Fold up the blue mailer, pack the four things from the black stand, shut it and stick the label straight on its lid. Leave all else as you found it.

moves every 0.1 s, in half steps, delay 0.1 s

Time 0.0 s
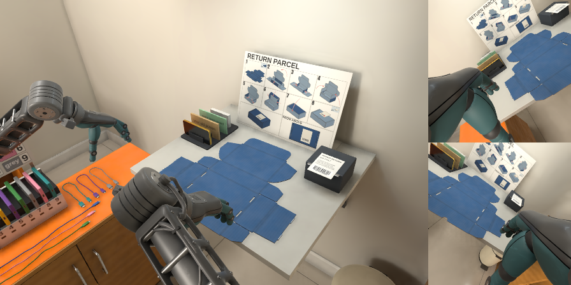C535 R486628348500600499567501575096t515488623i521606624m504606625r487607622e516606256 L417623425501600500434501425096t515512623i521394624m504394625r487393622e322622409

hold
R500496500 L500496500
R500488500e500488500 L500488500e500488500
R500474500e500474500 L500474500e500472500
R500460500e500460500 L500460500e500460500
R500450500e500454502 L500450500e502456502
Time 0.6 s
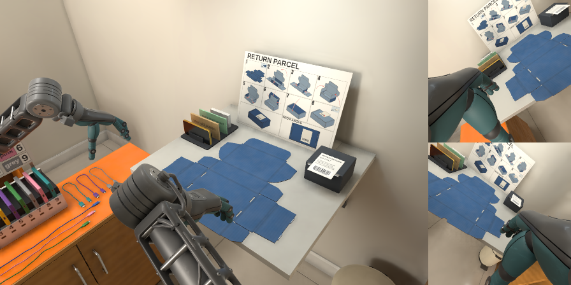C535 R486625348500600499567501575096t515488623i521606624m504606625r487607622e516604256 L417621425501600500434501425096t515512623i521394624m504394625r487393622e322620409

R500450500e500456502 L500450500e504456501
R500452500e500456502 L500452500e504456501
R500456500e500458500 L500456500e502458500
R500456500e500456500 L500456500e500456500
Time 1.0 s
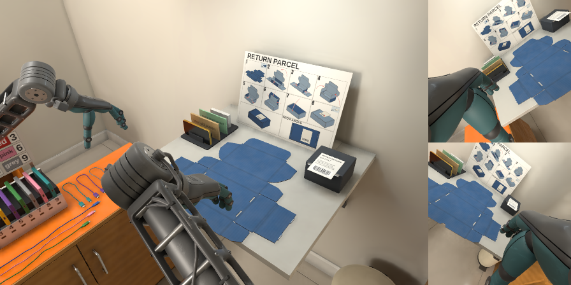C535 R486615348500600499567501575096t515488623i521606624m504606625r487607622e516595257 L417611425501600500434501425096t515512623i521394624m504394625r487393622e323611409

R500456500e500456500 L500456500e500456500
R500458500e500456500 L500458500e498456500
R500458500e500458500 L500460500e500458500
R500462500e500460500 L500462500e498460498
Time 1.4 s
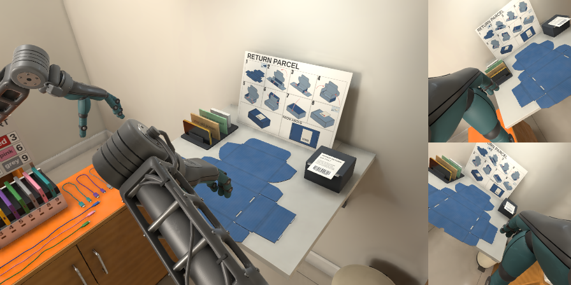C535 R486606348500600499567501575096t515488623i521606624m504606625r487607622e516586257 L417601425501600500434501425096t515512623i521394624m504394625r487393622e323602409

R500458500e500456500 L500458500e500456500
R500458500e500458500 L500458500e500458500
R500458500e500458500 L500458500e500458500
R500460500e500458500 L500460500e500458500
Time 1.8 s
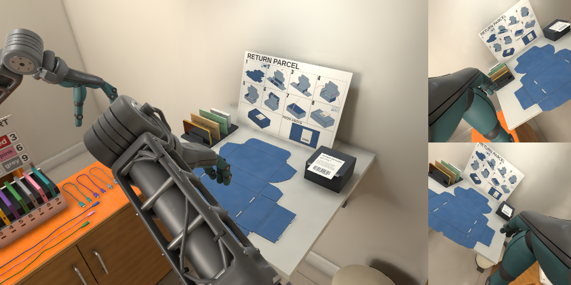C535 R486597348500600499567501575096t515488623i521606624m504606625r487607622e516577257 L417593425501600500434501425096t515512623i521394624m504394625r487393622e323593409

R500462500e500460500 L500460500e500460500
R500464500e500462500 L500464500e498462498
R500472500e500464498 L500472500e495464497
R500484500 L500484500e498476498
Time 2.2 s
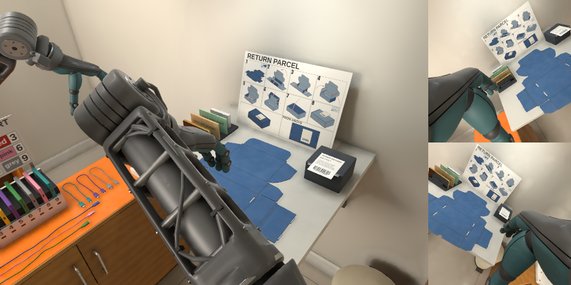C535 R486589348500600499567501575096t515488623i521606624m504606625r487607622e516569257 L417585425501600500434501425096t515512623i521394624m504394625r487393622e323585409

R500496500
L500500500
hold
hold
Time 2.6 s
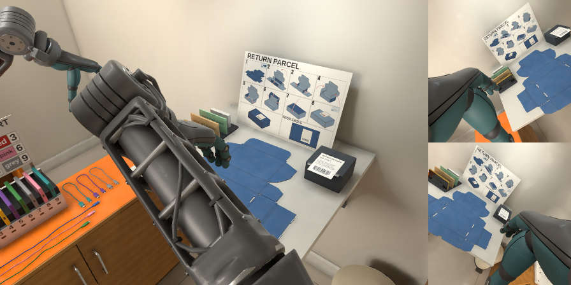C535 R486588348500600499567501575096t515488623i521606624m504606625r487607622e516566256 L417583425501600500434501425096t515512623i521394624m504394625r487393622e322582409

hold
B504500500
B515500500
B530500500
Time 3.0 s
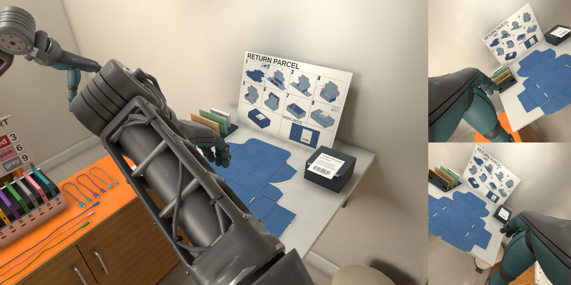C535 R486588349500600499567501575096t515488623i521606624m504606625r487607622e516566257 L417583426501600500434500425096t515512623i521394624m504394625r487393622e323582409

B545500500
B556500500
B562500500
B563500500
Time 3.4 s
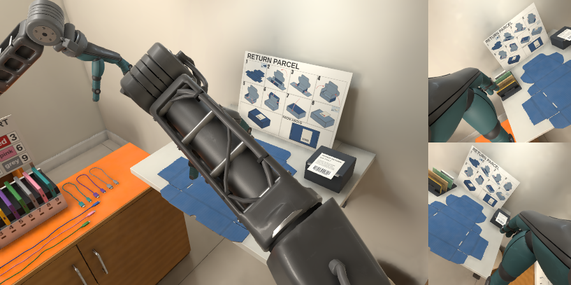C535 R499588363500600499567501575096t515488623i521606624m504606625r487607622e527566269 L430583440501600500434501425096t515512623i521394624m504394625r487393622e333582421

B560500500
B553500500
B541500500
B527500500
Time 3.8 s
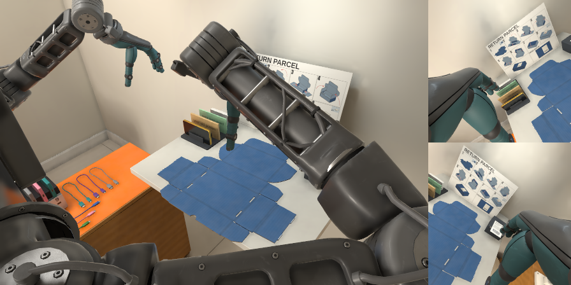C535 R515587381500600499567501575096t515488623i521606624m504606625r487607622e543566287 L446583458501600500434501425096t515512623i521394624m504394625r487393622e350582439

hold
hold
hold
hold
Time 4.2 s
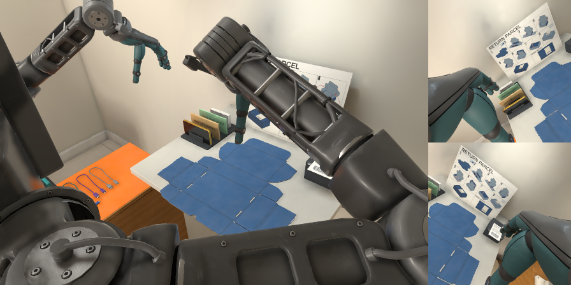C535 R517587384500600499567501575096t515488623i521606624m504606625r487607622e548566292 L449583461501600500434500425096t515512623i521394624m504394625r487393622e354582445

hold
hold
hold
R498516509500490500500 L509526484504498497500t500499500r500502500
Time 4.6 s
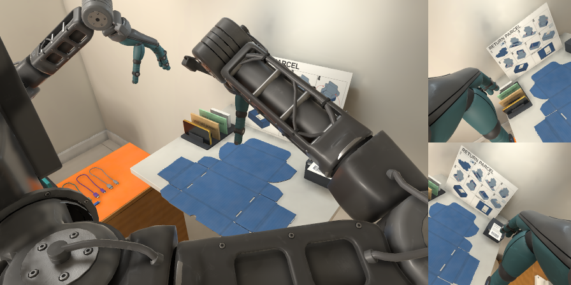C535 R517587384500600499567501575096t515488623i521606624m504606625r487607622e548566292 L449583461501600500434501425096t515512623i521394624m504394625r487393622e354582444

R494534522500480500500t500501500i500499500r500499500 L518556468509496494500t500493502i500504501m500502500r500505500
R492554530500470500500t500506502i500497501m500498500 L525584452513492491500t500496501m500505500
R489564537500466500500t501500500i500498501m500499500r500498500 L530594447514490489500t500487503i500505502m500504501r500505500
R488570541500462500500t500500501m500498500 L534602442516492489500t500476503i500510503m500507501
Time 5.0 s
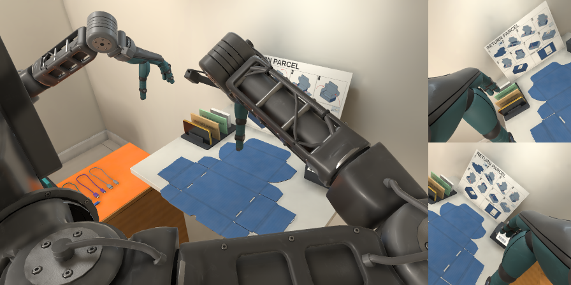C535 R516595389500600499554501584096t515491624i521604625m504605625r487606622e548569292 L453595455505600507437508423095t515507624i521398625m504397625r488398622e353586443

R488570541500460500500t500499500m500498500r500498500 L533602440516492489500t500497500i500505500m500505500r500505500
R490572541502458500500r500499500 L531602441516492489500t500504498i500502499m500503499r500504500
R490572541502458500500t500503501m500499500r500499500 L534602442516490489500t500509497m500503499r500505500
R488572543502460500500t500501500i500501500m500499500r500499500e494526513 L534602442516490489500t500502499i500501499m500504500r500504500e532562475
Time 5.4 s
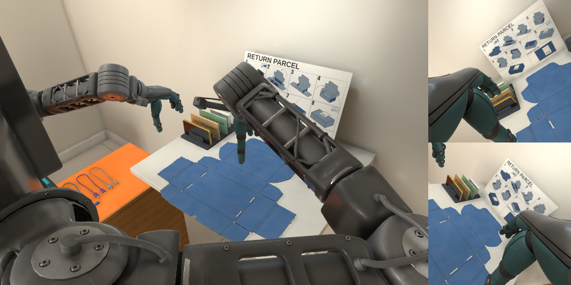C535 R514610397500600499528501596096t515491624i521602625m504603625r488604622e547576293 L460616443512598519443522421081t515500625i521404626m504402625r488403622e354597439

R488570543500460500500t500501500r500498500 L534602444516490489500t500497500i500503500m500502500r500505500
R488572543500460500500t500505501i500499500m500498500 L534602444517492491500t500481501i500512501m500506500r500504500
R488572541500460502500t500502500m500499500 L534602442517492491500t500496500i500505500r500505500
R490572541502460502500t500501500i500498500m500498500r500499500 L531600441516492489500t500499499i500503500m500505500r500505500e538562456
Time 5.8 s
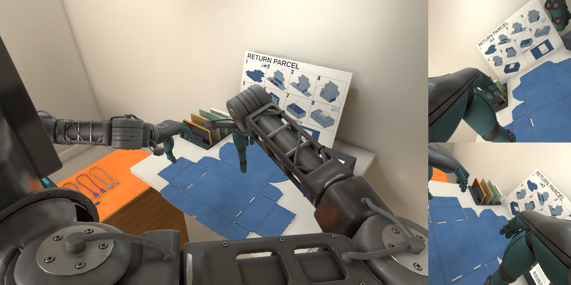C535 R511625406501600499500501600093t515494625i521602625m504602625r488602622e545582298 L467637432517594530450535420067t515491625i521411626m504408625r488409621e361611433

R490572541502460500500t499500500m500499500r500498500 L527596442518492486500t500501499i500502499m500505500r500505500e536556454
R488572543502460500500t500499500i500499500m500498500 L515576444520494486500i500504500m500505500r500504500e528546458
R486572543500460500500t500501500m500499500 L504552448522496488500t500496500i500504500m500505500r500505500
R486572542500460500500t500506501i500497501m500498500r500499500 L493532453524498487500t500496500i500505500m500505500
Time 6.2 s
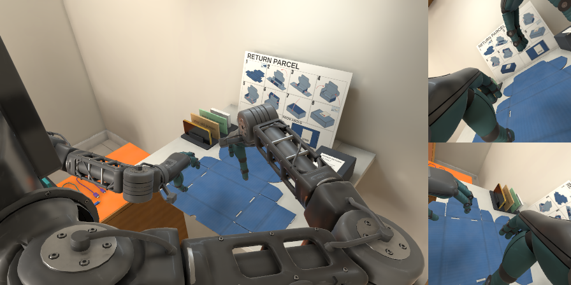C535 R509639414500600499472501596091t515494624i521600625m504600625r488600622e542588305 L472654421523587543458549423062t515491624i521415625m504414625r488415621e368622424

R486570542502462500500t500501500i500499500m500499500 L484522452524498487500t500491500i500505500m500502500r500505500
R485566536502470500500t500504500i500497500m500498500 L478514449526500485500t501478497i500512499m500506499r500504500
R481562530500480500500t500498499i500500499m500499500 L473512448528500484500t500496500i500505500m500505500r500505500
R478558525500490500500 L477516454528500486500t500501500i500503500m500505500r500504500
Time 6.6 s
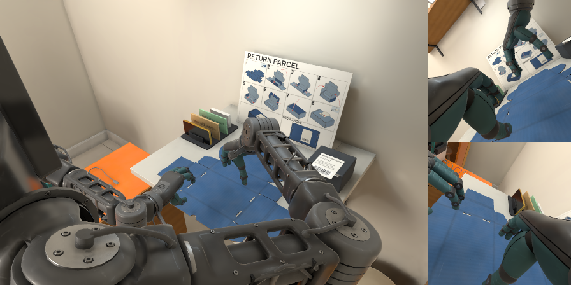C535 R506653422500600499450501586085t515498625i521597626m504599625r488599622e536594315 L469658411531575558465566433040t516476623i521424625m504419625r488420622e369628418

R478554523t500497500 L480524461522500489500t499504501i500502500m500504500r500505500e490528461
R481546518i500501500 L489534476513500493500m500505500r500504500
R482536514e485508517 L494544489506500497500t500499500i500501500m499500500
R489518508e492504510 L500530498t501490498i500506499m500502499
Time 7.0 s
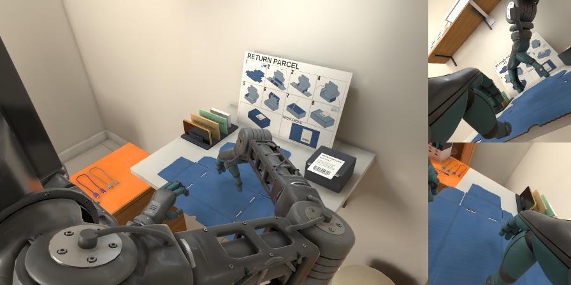C535 R502664426500600499447501585089t515495625i521599625m504599625r488599622e531600321 L466663405536565567469576443039t515480624i521427625m504425625r488426622e368633411

R499504504e499498504 L500514500t500497500i500502500m500501500
Lt500491499i500505500m500504500
Lt499505501i500497501m500501501
hold
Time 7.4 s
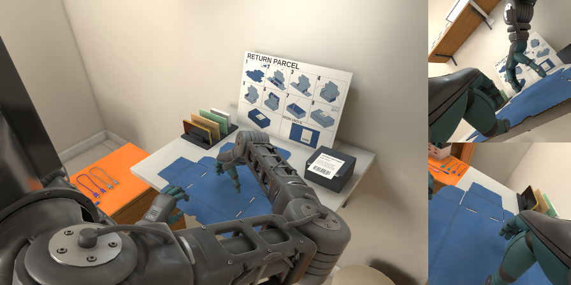C535 R501665427500600499447501585089t515495625i521599625m504599625r488599622e530600322 L466666405536564568470577443029t515473624i521430625m504427625r488426622e368634410

hold
R500520498 L505520505
R497538496 L508538509
R497546496 L513538514
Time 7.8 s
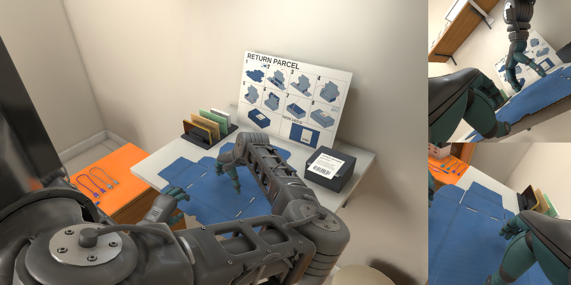C535 R501668427500600499447501585089t515495625i521599625m504599625r488599622e530600322 L466669405536564568470577443037t515479624i521427626m504427625r488426622e368634409

R498538498 L516524519
R500532500 L519508523
R502536498 L518496519
R503536493m499503501 L510484510
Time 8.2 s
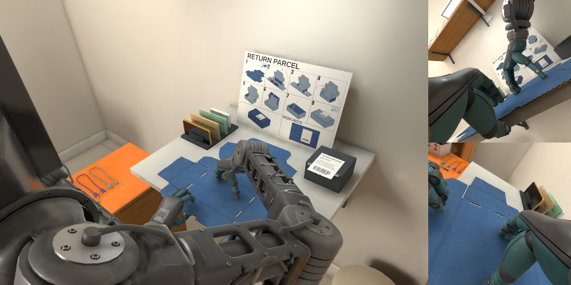C535 R500673428499600501447499585089t516493624i521599625m505595624r488599622e528603322 L470673409536564568470577443037t515479624i521427626m504427625r488426622e370634408

Rm498506502 L503472504t500499500i500501500r500502500
Rt498506501m497508502 L500464500502500500500t501494499i500504499m500502499r500507500
Rm497509503 L503458504504500497500t501488498i500507499m500503499e503492516
Rt497507501m496510503 L509456513504500497500t502478495i500511497m500506498
